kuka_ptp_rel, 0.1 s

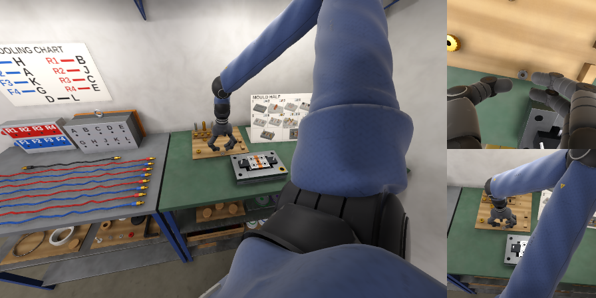R joints -31 133 4 120 -43 15 -104, 597 -513 49, -1 1 -100, -43 -90 0, 28, tips 0 -26 159, 15 24 160, -15 24 160. Torso joints 664. Base. Head -44 40. Camera 117 -66 609, 55 -52 -65, -69 -72 0

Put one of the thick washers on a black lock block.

PTP_REL {A1 -0.67, A2 0.28, A3 0.22, A4 -0.24, A5 0.06, A6 -0.03, A7 -3.24}
GRIP(27.3)
SET_torso({t1 -0.9})
